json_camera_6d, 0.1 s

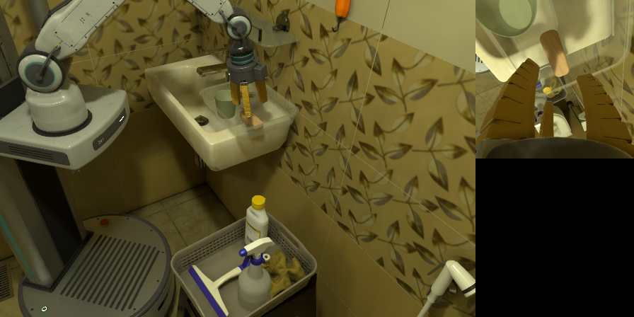R 35 -152 1096, 15 75 64, 89 -38 24, 67. Camera 1507, 2 -78 -63
{"arm": {"position": [0.035, -0.152, 1.096], "rotation": [-0.421, -0.541, 0.728, 0.895, -0.379, 0.236], "gripper": 0.067}}

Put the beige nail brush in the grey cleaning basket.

{"arm": {"position": [0.026, -0.168, 1.118], "rotation": [-0.506, -0.504, 0.700, 0.849, -0.436, 0.299], "gripper": 0.066}}
